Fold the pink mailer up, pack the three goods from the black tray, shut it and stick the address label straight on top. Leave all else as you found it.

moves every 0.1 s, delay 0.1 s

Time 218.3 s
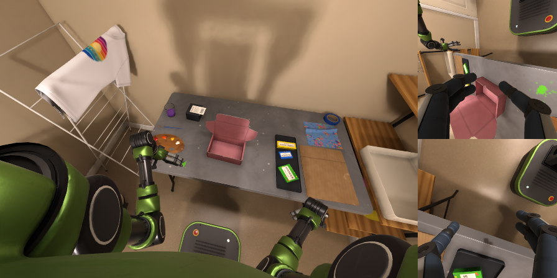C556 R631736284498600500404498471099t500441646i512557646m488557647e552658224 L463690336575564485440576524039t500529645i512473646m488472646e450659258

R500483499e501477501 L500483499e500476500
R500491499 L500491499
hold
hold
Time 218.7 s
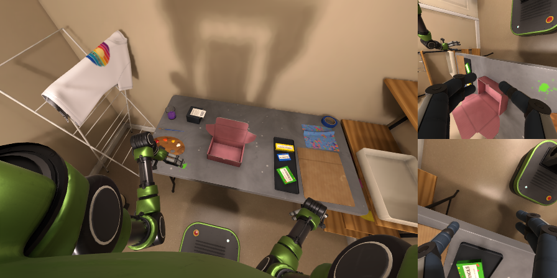C556 R630738284498600500404498471099t500441646i512557646m488557647e552658225 L463692336575564485440576524039t500529645i512473646m488472646e451658258

hold
B501500500
B506501500
L499499499 B516503500
B528504500
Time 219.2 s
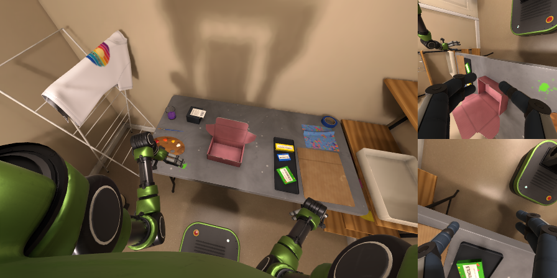C556 R631737284498600500404498471099t500441646i512557646m488557647e552657225 L463692336575564485440576524039t500529645i512473646m488472646e451658258

B539506500
B547507500
B553508500
B557509500
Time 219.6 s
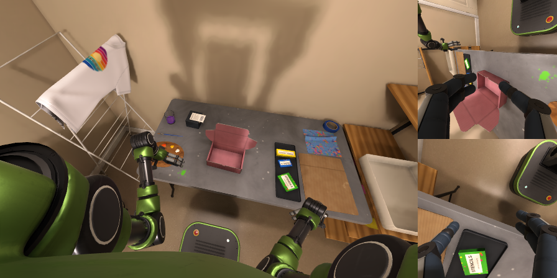C556 R631737285498600500404498471099t500441646i512557646m488557647e552657226 L462692337575564485440576524039t500529645i512473646m488472646e451658259

B558509500
B557509500
B553508500
B548507500
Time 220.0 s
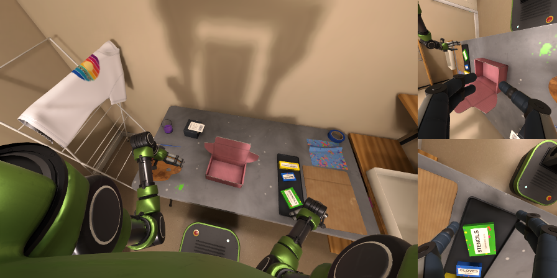C556 R631737284498600499404498471099t500441646i512557646m488557647e552657224 L462692336575564485440576524039t500529645i512473646m488472646e451658257

B540506500
B531505500
B521503500
L500498496500500500500
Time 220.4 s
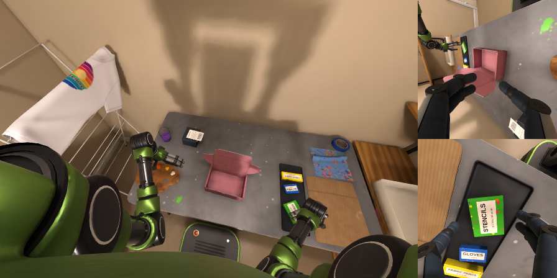C557 R630737283498600499404498471099t500441646i512557646m488557647e551657223 L462692335575564485440576524039t500529645i512473646m488472646e450658255

hold
R500499497
hold
hold
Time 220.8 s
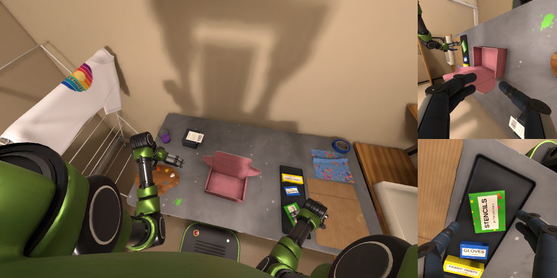C556 R630737283498600500404498471099t500441646i512557646m488557647e551657224 L462692335575564485440576524039t500529645i512473646m488472646e451658257

hold
hold
hold
hold
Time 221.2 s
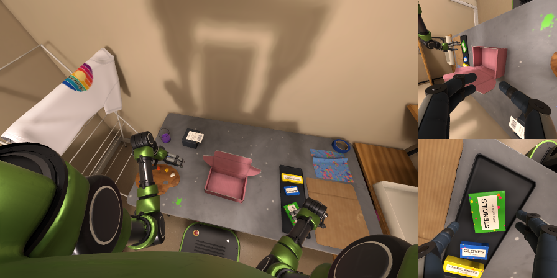C556 R630737284498600499404498471099t500441646i512557646m488557647e552657224 L463692336575564485440576524039t500529645i512473646m488472646e451658257

hold
hold
hold
hold
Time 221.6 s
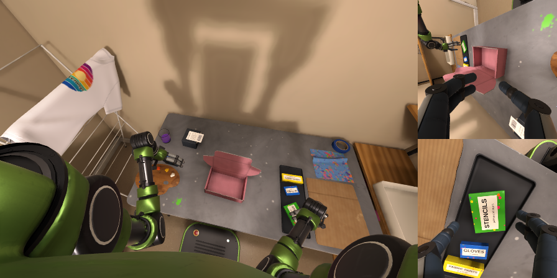C556 R630737284498600500404498471099t500441646i512557646m488557647e552657225 L463692336575564485440576524039t500529645i512473646m488472646e451658258

R497515502
R495530504
R495538504
R498534502
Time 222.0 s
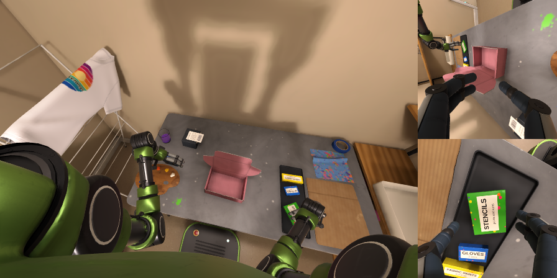C556 R630741284498600499404498471099t500441646i512557646m488557647e553657225 L463692336575564485440576524039t500529645i512473646m488472646e451658258

R499525500
R500517499
hold
hold
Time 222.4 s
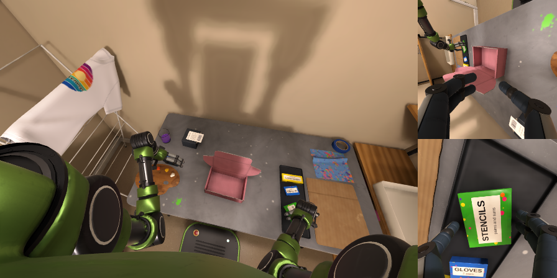C556 R629751285498600499404498471099t500441646i512557646m488557647e556658228 L462692336575564485440576524039t500529645i512473646m488472646e450658258

hold
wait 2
R500500500t500504500i500495500m500497500
Ri500494500m500496500
Rt500504500i500494500m500496500
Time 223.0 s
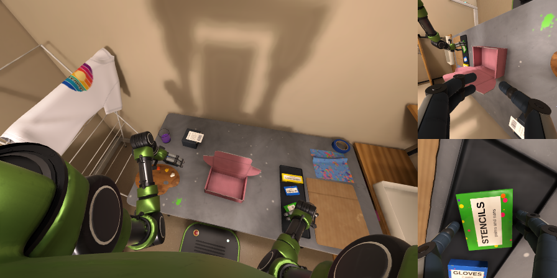C556 R629752285498600500404498471096t500442646i512555646m488556647e556658228 L463692336575564485440576524039t500529645i512473646m488472646e451658258

Rt500505500i500494500m500496500
Rt500505500i500494500m500495500
Rt500505500i500494500
Rt500505500i500494500m500495500
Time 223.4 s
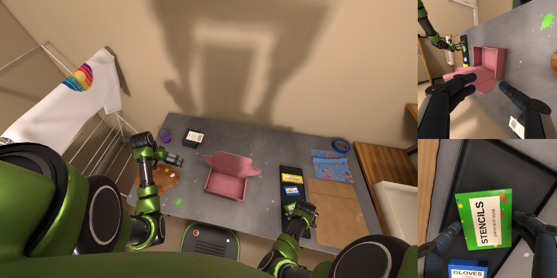C556 R629752285499600500404498471086t500447645i512548646m488551647e556658228 L463692336575564485440576524039t500529645i512473646m488472646e451658258

Rt500501500i500499500m500495500
Rm500495500
Rm500495500
Rt500504500i500497500m500499500
R500500499t500508500i500494500m500496500
Rt500512500i500491500m500493500
Rt500512500i500491500
Rt500512500i500490500m500491500
hold
Ri500490500m500491500
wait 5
R500499499
R500495499
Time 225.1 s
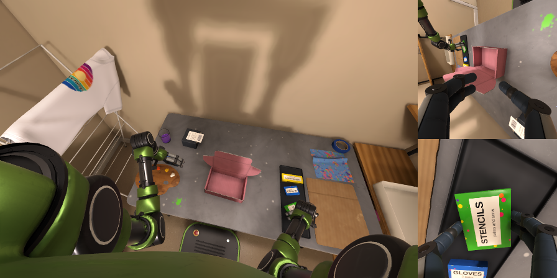C556 R629752285498600500404498471079t500450645i512546646m488547647e556658228 L463692336575564485440576524039t500529645i512473646m488472646e451658258

R500489499
R500480499
R500472499
R499466499
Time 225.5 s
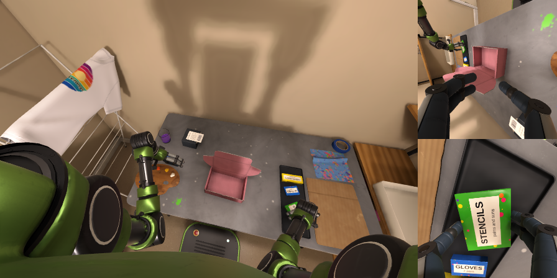C556 R629748285498600500404498471079t500450645i512546646m488546647e555658227 L463692336575564485440576524039t500529645i512473646m488472646e450658257

R500464500
R499474499
R500486500
hold
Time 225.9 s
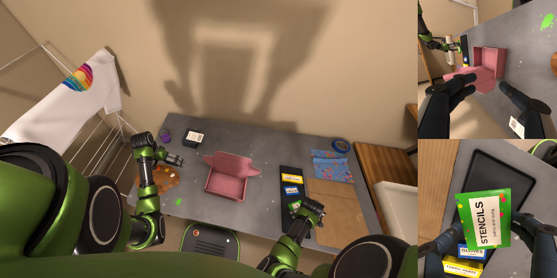C556 R629738285498600500404498471079t500450645i512546646m488546647e552657225 L463692336575564485440576524039t500529645i512473646m488472646e451658258

hold
R500499499
hold
R487497505500502500500
R464495515500506501500
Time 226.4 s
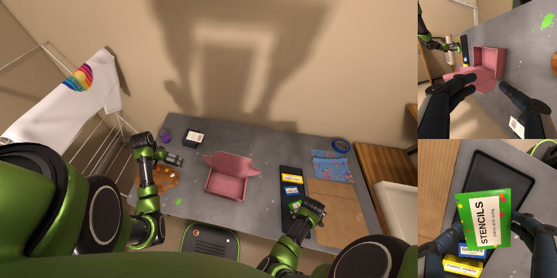C556 R629737285498600500404498471079t500450645i512546646m488546647e552657224 L463692336575564485440576524039t500529645i512473646m488472646e450658258

R443492525501509502500
R431490530502511502500
R428487531503511502500
R427487531504511502500
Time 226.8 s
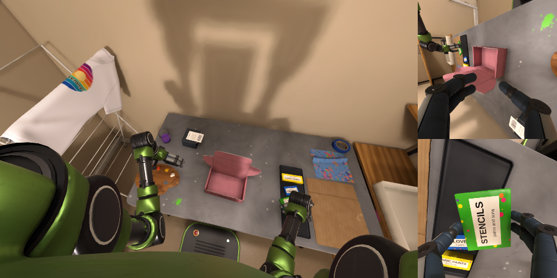C556 R614735292497600500402497479079t500450645i512546646m488546647e551657219 L463692336575564485440576524039t500529645i512473646m488472646e451658258

R427487530505511501500
R427488530505512501500
R426488530505512500500
R425488530504513500500
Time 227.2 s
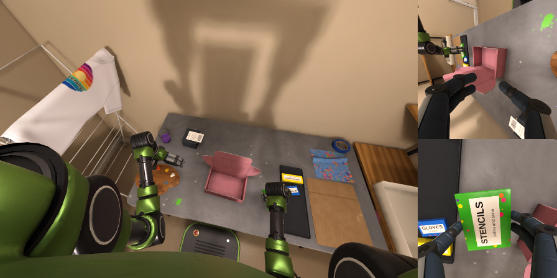C556 R590731303497600505400498492079t500450645i512546646m488546647e556657216 L463692336575564485440576524039t500529645i512473646m488472646e451658258

R424489529504513499500
R424491529505513498500
R423494528506512498500
R423496528507512497500
